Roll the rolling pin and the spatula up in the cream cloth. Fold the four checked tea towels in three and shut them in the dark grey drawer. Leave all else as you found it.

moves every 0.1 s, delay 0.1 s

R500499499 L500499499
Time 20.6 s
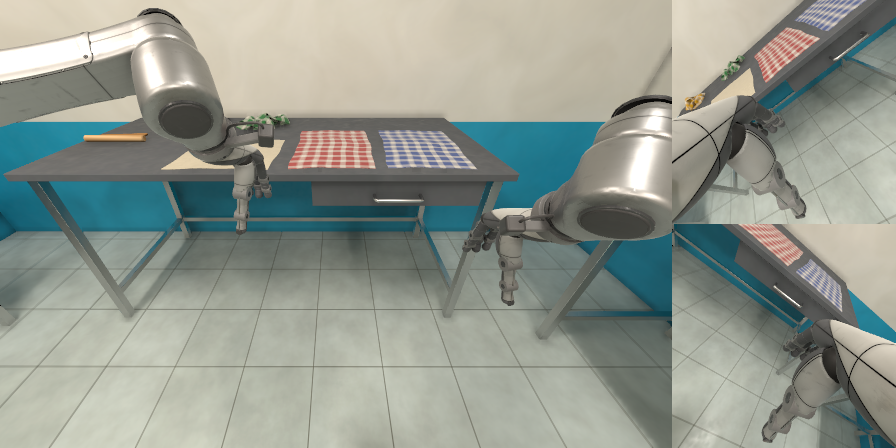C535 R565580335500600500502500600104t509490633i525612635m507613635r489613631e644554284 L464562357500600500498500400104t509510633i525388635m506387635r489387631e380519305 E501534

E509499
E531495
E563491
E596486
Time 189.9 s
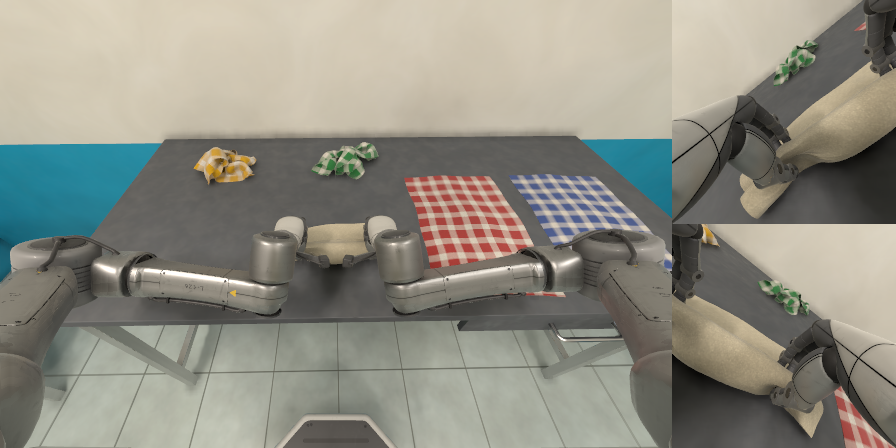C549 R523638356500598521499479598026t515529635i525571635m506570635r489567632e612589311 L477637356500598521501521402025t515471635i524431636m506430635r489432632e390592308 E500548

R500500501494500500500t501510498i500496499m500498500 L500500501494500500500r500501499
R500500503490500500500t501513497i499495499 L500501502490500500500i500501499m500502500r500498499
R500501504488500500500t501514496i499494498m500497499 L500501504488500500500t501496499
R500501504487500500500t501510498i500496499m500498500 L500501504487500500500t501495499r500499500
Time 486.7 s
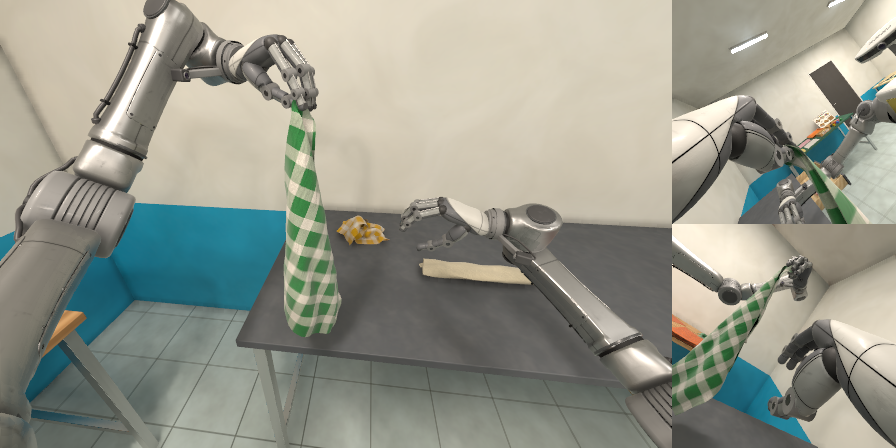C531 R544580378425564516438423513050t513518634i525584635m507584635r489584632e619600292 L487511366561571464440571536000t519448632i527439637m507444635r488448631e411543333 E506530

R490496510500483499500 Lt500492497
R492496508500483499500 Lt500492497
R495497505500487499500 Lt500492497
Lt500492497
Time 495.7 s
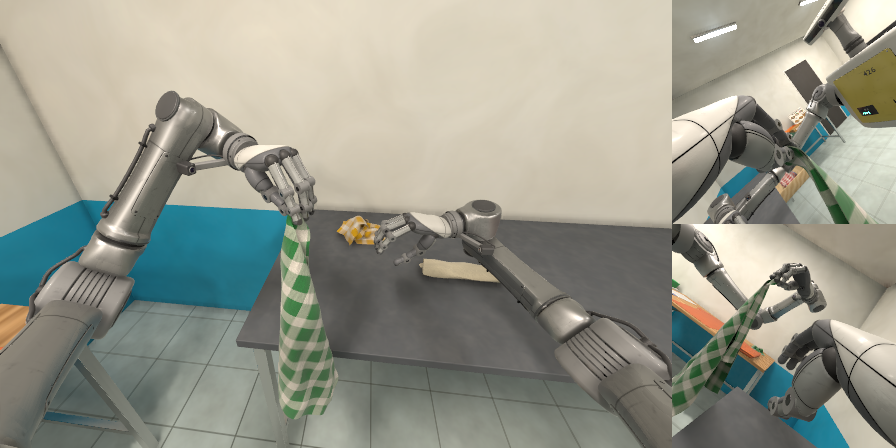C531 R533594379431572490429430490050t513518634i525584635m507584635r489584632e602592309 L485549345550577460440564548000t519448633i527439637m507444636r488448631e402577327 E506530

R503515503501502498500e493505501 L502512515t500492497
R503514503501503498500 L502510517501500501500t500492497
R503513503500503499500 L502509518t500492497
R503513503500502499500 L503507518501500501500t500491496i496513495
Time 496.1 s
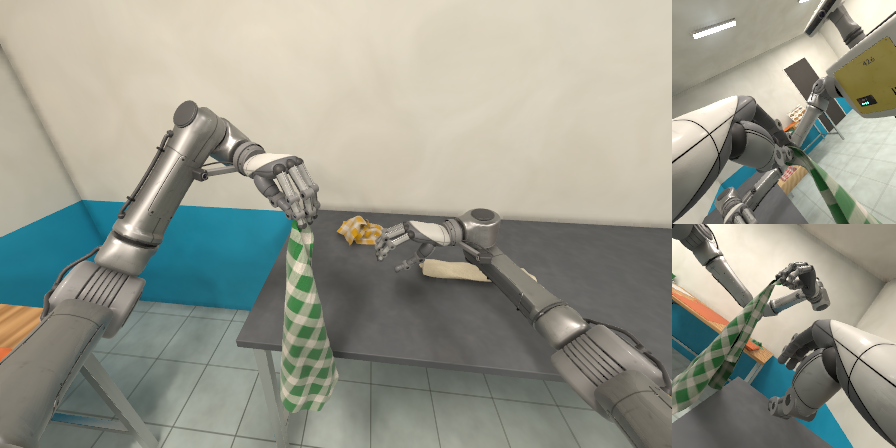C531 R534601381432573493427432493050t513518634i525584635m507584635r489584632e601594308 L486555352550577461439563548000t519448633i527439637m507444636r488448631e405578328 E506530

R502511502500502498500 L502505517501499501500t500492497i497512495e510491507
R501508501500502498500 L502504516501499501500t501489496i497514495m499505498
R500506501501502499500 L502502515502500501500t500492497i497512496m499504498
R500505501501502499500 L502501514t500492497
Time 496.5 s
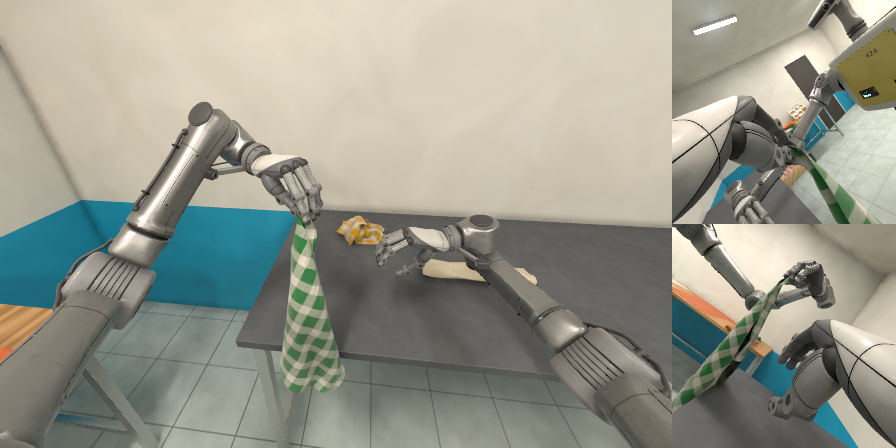C531 R535606382433574495426433495050t513518634i525584635m507584635r489584632e600596307 L487557360549578461439562548000t519448633i527439637m506444636r488448631e409576330 E506530

R501504501 L502501514501500502500t500492497
R500504501500501499500 L502500514t500492497
R500504501 L502500514501499501500t500492497
R500503501500501499500 L502500514502499501500t500492497
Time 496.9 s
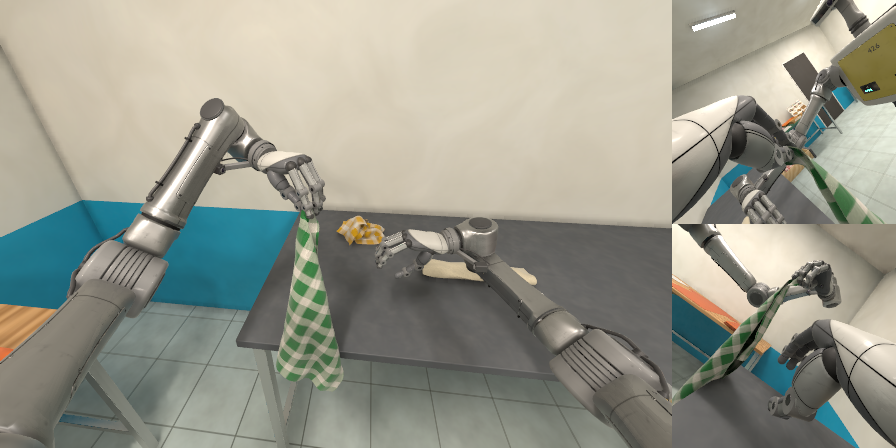C531 R535609384434575497425434496050t513518634i525584635m507584635r489584632e600596307 L488558367548579462438561549000t519448633i526439637m506444636r488448631e414572333 E506530

R500502500500502499500 L502500514502500501500t500492497
R500502500 L502499513t500491496i497513495
R500502500 L502499511501500501500t500491496
R500502500500501499500 L501499510t500492497
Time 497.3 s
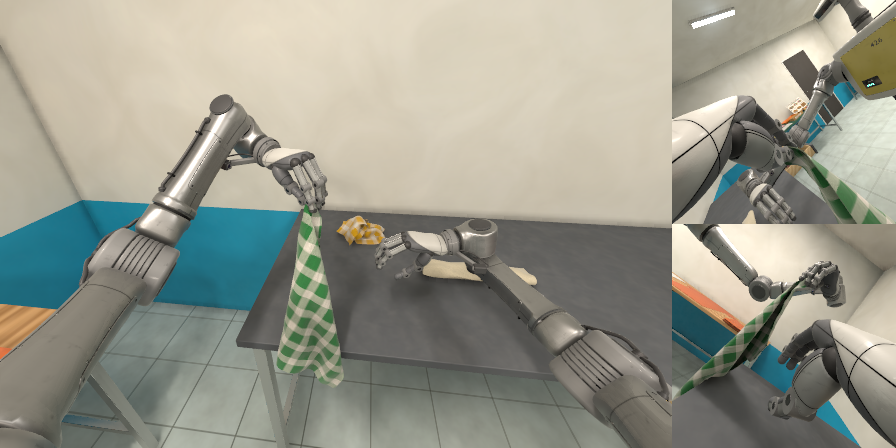C531 R535610385435576498424435498050t513518634i525584635m507584635r489584632e600596307 L488558374547580463437560550000t519448633i526439637m506444636r488448631e419568335 E506530

L500500508501500501500t500492497i497512496
R500500499500501499500 L501499505501500501500t500492497
Lt500492497
L500499499501500501500t500492497
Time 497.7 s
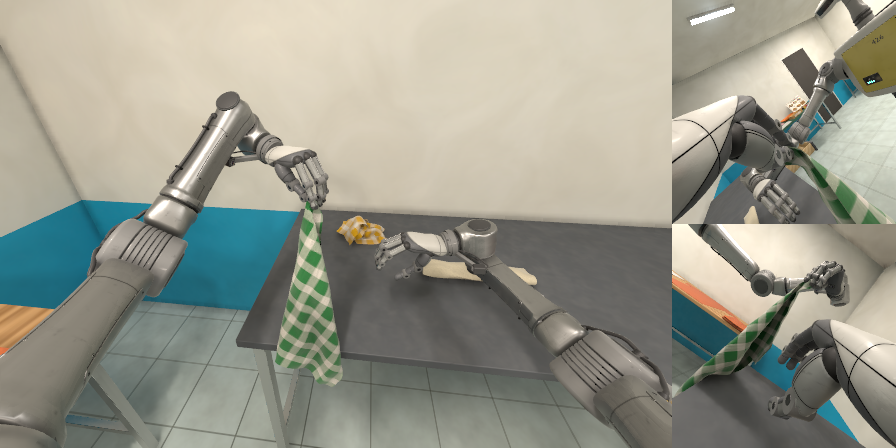C531 R535611385436577498423436499050t513518634i525584635m507584635r489584632e600597307 L489559378546581464436558550000t519448633i526439637m506444636r488448631e423564336 E506530

Lt500492497
Lt500492497
Lt500492497
Lt500492497
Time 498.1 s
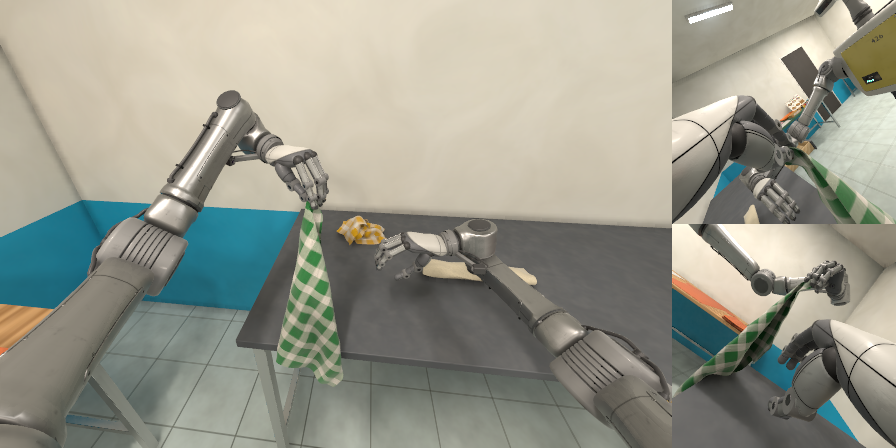C531 R535611385436577498423436499050t513518634i525584635m507584635r489584632e600597307 L489559378545582464436558551000t519448633i526439637m506444636r488448631e423564336 E506530

Lt500492497
Lt500492497
Lt500492497
Lt500492497
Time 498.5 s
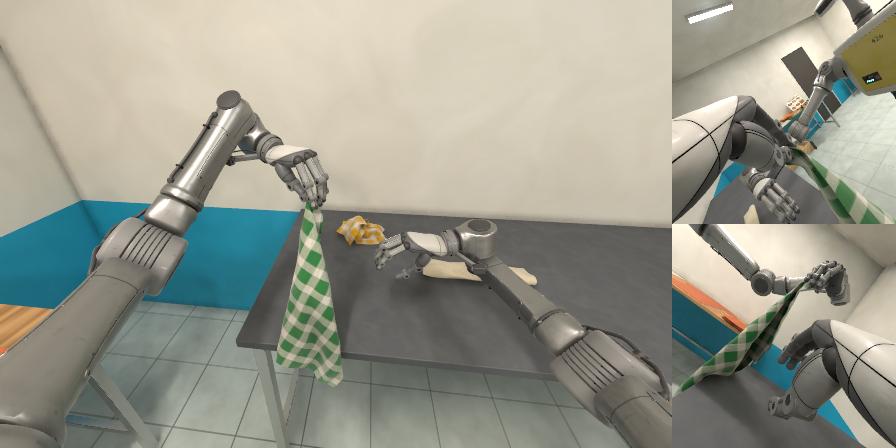C531 R535611385436577498423436499050t513518634i525584635m507584635r489584632e600597307 L489559378545582464436557551000t519448633i526439637m506444636r488448631e423564336 E506530

Lt500492497
Lt500492497
Lt500492497
Lt500492497
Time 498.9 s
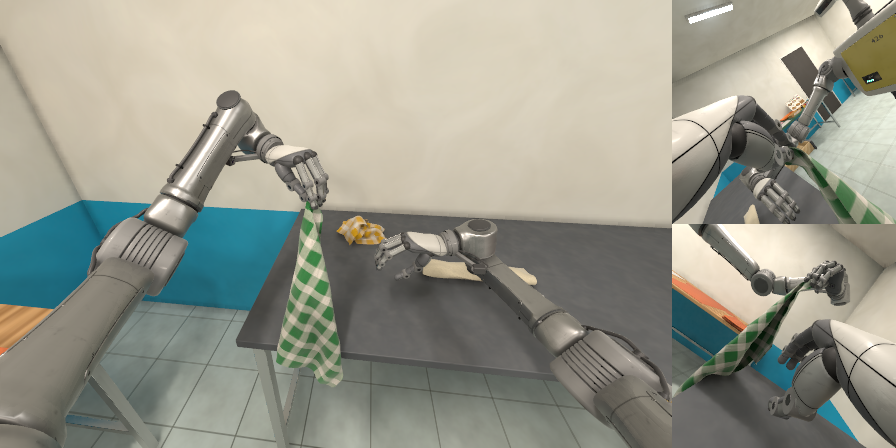C531 R535611385436577498423436499050t513518634i525584635m507584635r489584632e600597307 L489559378545582464436558551000t519448633i526439637m506444636r488448631e423564336 E506530

R499500498500501500500t500501500i500499500m500499500r500499500 Lt500492497
R498500498495504501500t500504500i500498500 Lt500492497
R497500499490506502500t500501500i500499500 Lt500492497
R495499499488507503500t500502500i500498500m500499500 Lt500492497
R493500498488508502500i500499500r500499500 Lt500492497
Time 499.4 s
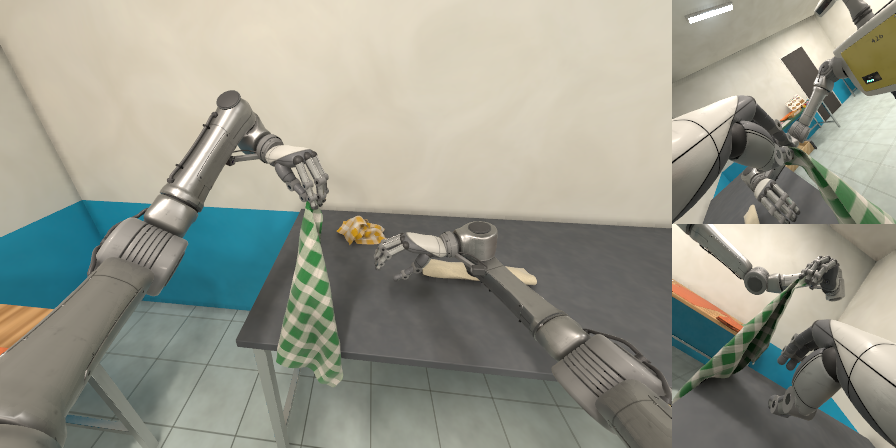C531 R535611385435576496424435507047t514520634i525582635m507583635r489583632e601598306 L489559378545582464436558551000t519448633i526439637m506444636r488448631e423564336 E506530

R493500498488508502500t500504500i500498500m500499500 Lt500492497
R493500497488507503500t500500501i500499500m500499500r500498500 Lt500492497
R492500497488507503500t500502500i500498500m500499500 Lt500492497
R491500498488508502500t500499500i500499500m500499500r500498500 Lt500492497
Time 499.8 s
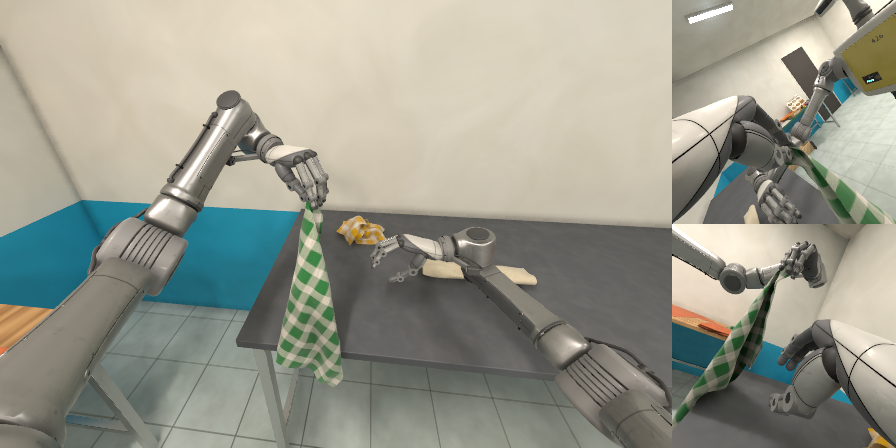C531 R532612384431572490429436528043t514522634i525580635m507582635r489582632e602601303 L489559378545582464436558551000t519448633i526439637m506444636r488448631e423564336 E506530

R491500498488508502500m500499500 Lt500492497
R491500497488508503500t500500501m500499500 Lt500492497
R490500497489508503500t500501500m500499500 Lt500492497
R490501497488507502500i500499500m500499500r500499500 Lt500492497
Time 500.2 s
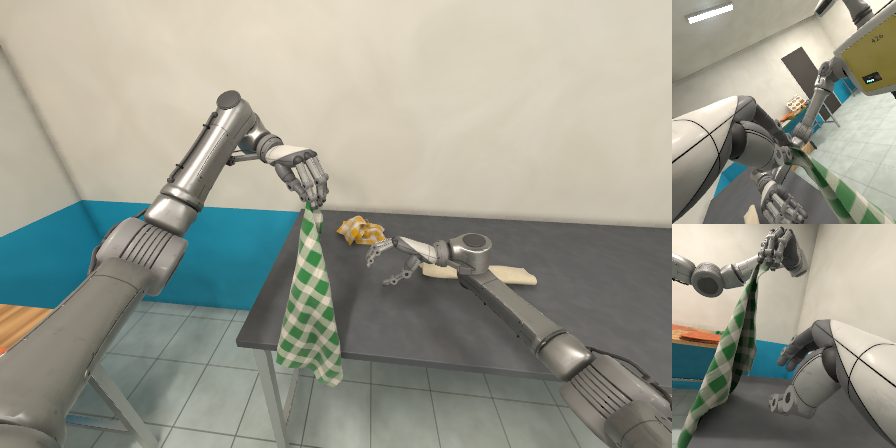C531 R527612384427567485435440547043t514521634i525579635m507580635r489581632e603604301 L489559378545582464436558551000t519448633i526439637m506444636r488448631e423564336 E506530

R490501497488507502500m500499500 Lt500492497
R490500497488508503500t500501500i500499500m500499500r500498500 Lt500492497
R489500497488508503500t500504500i500499500 Lt500492497
R489501497488507502500t501509499i500496500m500498500 Lt500492497
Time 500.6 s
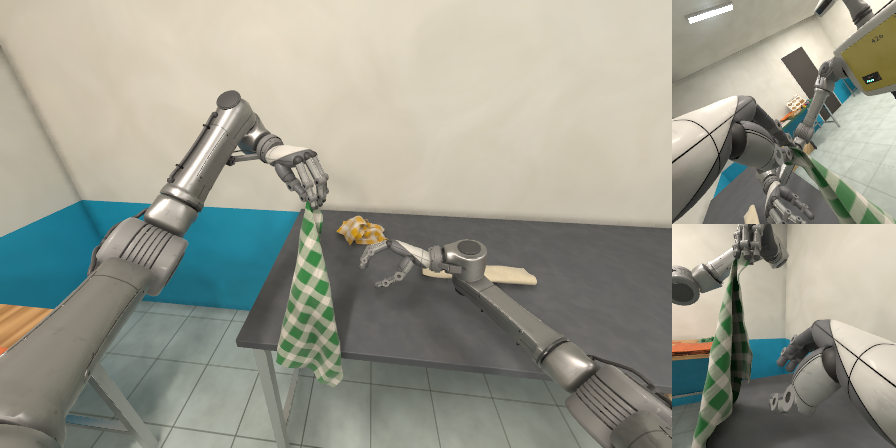C531 R523612383423561481443448564040t514522634i525579635m507579635r489579632e604606298 L489559378545582464436558551000t519448633i526439637m506444636r488448631e423564336 E506530

R490501497489507502500t500501500i500499500m500500501r500499500 Lt500492497
R490501497488508503500t500505499i500496500m500498500r500499500 Lt500492497
R491500497488508503500t499497500i500501500 Lt500492497
R491500497488507502500i501500500r500499500 Lt500492497
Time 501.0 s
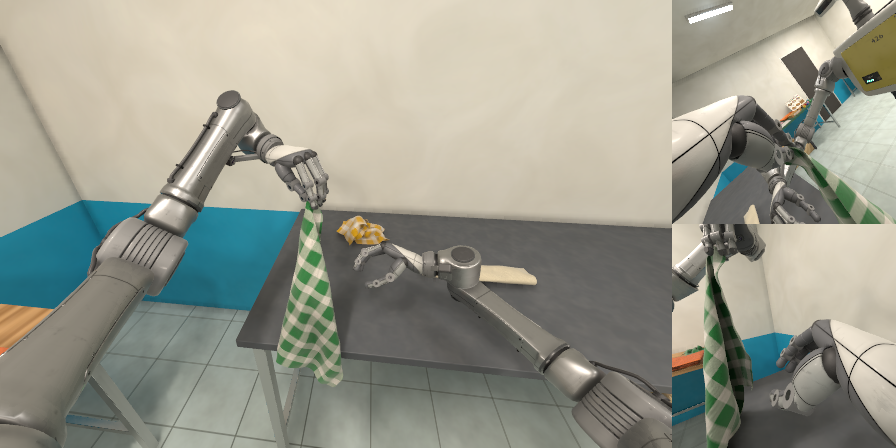C531 R518613382419555480453460579033t515528634i525576635m507578636r489578632e606607296 L489559378545582464436558551000t519448633i526439637m506444636r488448631e423564337 E506530

R491501497488507502500i500501500m500499500 Lt500492497
R491500497488508502500t500500501i500499500m500499500r500498500 Lt500492497
R492500497488508502500t500503500i500498500 Lt500492497
R493500497489507503500t500501500i500499500m500499500 Lt500492497
